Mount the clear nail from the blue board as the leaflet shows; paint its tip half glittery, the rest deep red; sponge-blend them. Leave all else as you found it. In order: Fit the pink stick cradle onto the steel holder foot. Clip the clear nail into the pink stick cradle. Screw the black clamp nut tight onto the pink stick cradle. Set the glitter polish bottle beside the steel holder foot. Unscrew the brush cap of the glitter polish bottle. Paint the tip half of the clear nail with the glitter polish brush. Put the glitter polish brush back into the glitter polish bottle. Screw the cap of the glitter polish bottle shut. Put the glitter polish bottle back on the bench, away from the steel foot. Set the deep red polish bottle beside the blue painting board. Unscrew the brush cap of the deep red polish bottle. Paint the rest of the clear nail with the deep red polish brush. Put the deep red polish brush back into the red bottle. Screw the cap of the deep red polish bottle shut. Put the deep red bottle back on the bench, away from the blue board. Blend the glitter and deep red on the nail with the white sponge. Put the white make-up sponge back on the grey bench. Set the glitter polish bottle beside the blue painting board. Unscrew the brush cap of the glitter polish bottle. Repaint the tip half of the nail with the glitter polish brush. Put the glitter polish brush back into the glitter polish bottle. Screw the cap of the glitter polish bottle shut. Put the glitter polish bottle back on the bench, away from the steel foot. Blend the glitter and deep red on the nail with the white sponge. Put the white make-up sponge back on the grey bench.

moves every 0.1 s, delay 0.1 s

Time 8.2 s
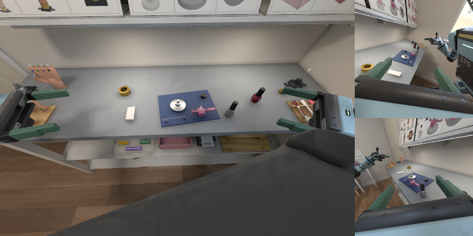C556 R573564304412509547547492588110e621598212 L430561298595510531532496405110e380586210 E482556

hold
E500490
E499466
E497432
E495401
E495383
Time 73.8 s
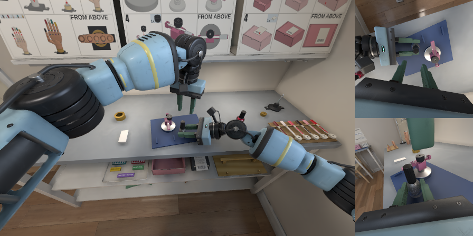C543 R502600336408530525526500597032e609584270 L509579342500600500410500543038e450533293 E499543

L501501502
hold
hold
hold
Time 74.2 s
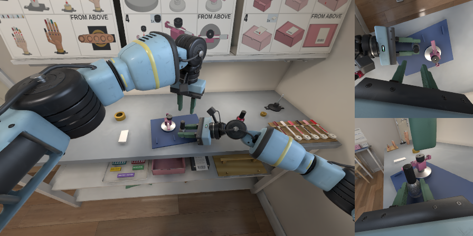C543 R502600336408530525526500597032e609584270 L509579343500600500410500543038e451533292 E499543

L499502497
L497504493
L494506488
L493508484
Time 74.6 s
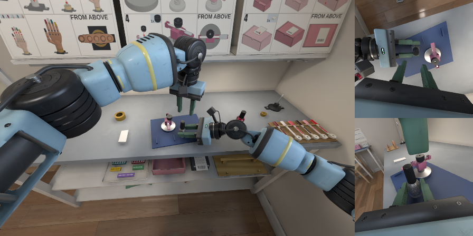C543 R502600336408530525526500597032e609584270 L508580340500600500410500543038e448533293 E499543

L494508486
L496505490
hold
L500501499
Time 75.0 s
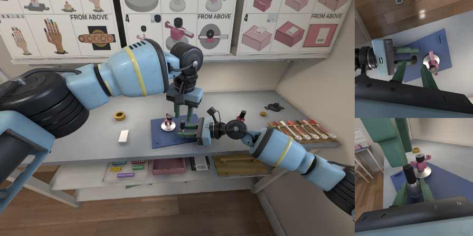C543 R502600336408530525526500597032e610583270 L506583335500600500410500543038e441534294 E499543

hold
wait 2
L500503501
L500507502
L500512502
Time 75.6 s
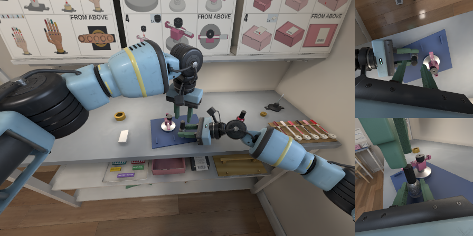C543 R502600336408530525526500597032e609584270 L506584335500600500410500543038e441535294 E499543

L500516503
L500518502
L500517502
L500512501
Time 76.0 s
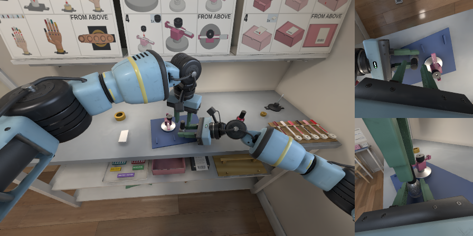C543 R502600336408530525526500597032e609584270 L506590335500600500410500543038e441538294 E499543

L500507501500500500470
hold
hold
L500501500
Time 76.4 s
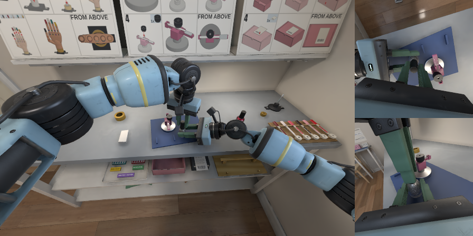C543 R502600336408530525526500597032e609584270 L506593336500600500410500543022e441540294 E499543

hold
hold
L500501500500496500500
L500501500500476500500
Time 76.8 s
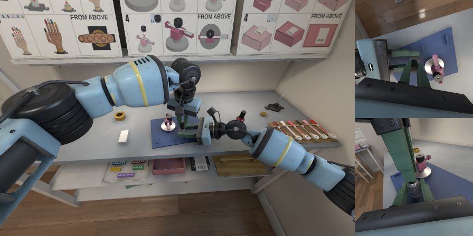C543 R502600336408530525526500597032e609584270 L506593335500600500410500543016e441540294 E499543

L500501500499455500500
L501501500499444500500
L501501500500442500500
L501501500500442500500
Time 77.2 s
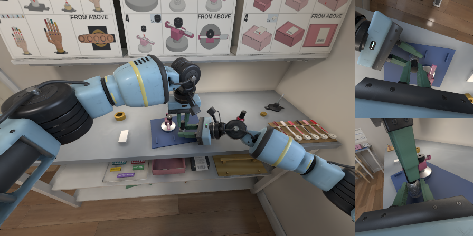C543 R502600336408529524525500597032e609584270 L505593336500600500401500490016e441540294 E499543

L502501500500443499500
L502501500500443499500
L503501501500443499500e501496500
L503501501500443499500
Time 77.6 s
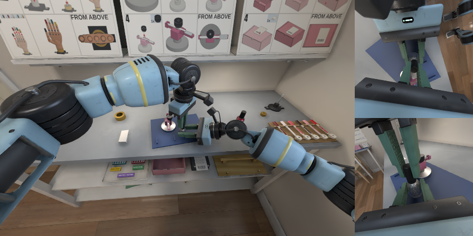C543 R502600336408529525526500597032e610584270 L505593335499600500451499413016e441540294 E499543

L503501501501443499500
L503501502501442499500
L503501502501442499500
L503501503501443499500
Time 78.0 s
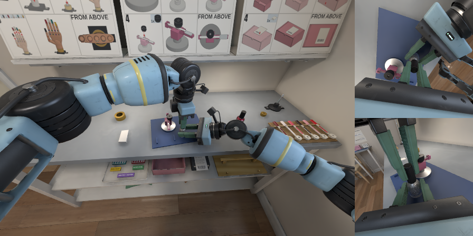C543 R503600337408529525526501597032e610584270 L505593335499600499524499403016e441538294 E499543

L503501503501443499500
L503501503502443499500
L503501503502443499500
L502501504501443499500
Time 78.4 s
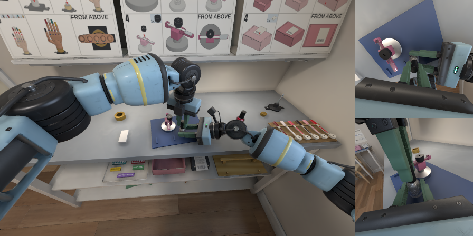C543 R502600337408529525526501597032e609584270 L505593335499600499593500463016e441538294 E499543

L502501504501442500500e501495499
L501501504502442500500
L501501504502443500500
L500501504501443500500
